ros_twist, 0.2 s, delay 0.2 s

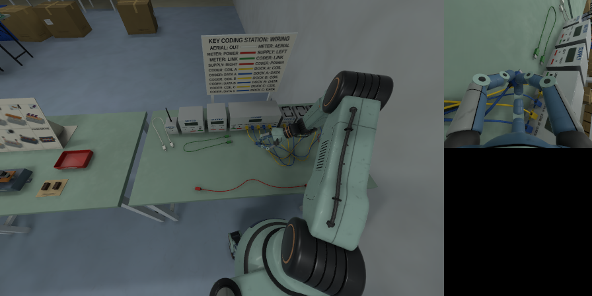R 483 -109 80, 23 72 -66, 93 5 38, 7, tips 0 -14 145, 3 2 141, -13 9 146. Base. Head -11 56. Camera 39 196 768, 54 -11 -83, -19 -98 0

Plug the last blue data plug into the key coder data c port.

twist: {linear: {x: 0.070, y: -0.123, z: 0.021}, angular: {x: 0.07, y: -0.03, z: -1.20}}
gripper: {position: 0.000}
thumb: {thumb_x: 0.000, thumb_y: 0.004, thumb_z: -0.005}
index: {index_x: -0.010, index_y: -0.005, index_z: -0.009}
middle: {middle_x: 0.010, middle_y: -0.011, middle_z: -0.006}
cmd_vel: {linear: {x: 0.000, y: 0.000}, angular: {z: 0.00}}
head: {pan: 0.00, tilt: 0.00}
